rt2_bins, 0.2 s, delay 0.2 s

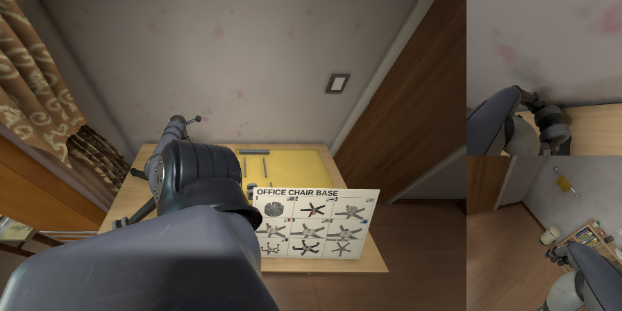R 463 -312 532, 0 0 -100, 100 0 0, 96, tips 15 -12 123, 21 106 124, 4 106 125, -13 107 122, -28 104 102. L 41 856 91, 3 -1 -100, 17 -99 2, 40, tips 15 -18 124, 24 -73 125, 7 -74 125, -10 -43 56, -22 -41 51. Base. Head 72 48. Camera 75 75 770, 21 63 -74, 95 -32 0

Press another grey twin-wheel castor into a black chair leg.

0 128 128 128 128 128 128 0 128 128 128 128 128 128 128 128 128 128 128 128 128 128 128 128 128 128 128 128 128 189 128 128 128 128 128 128 128 128 128 128 128 128 128 128 128 128 128 128 128 128
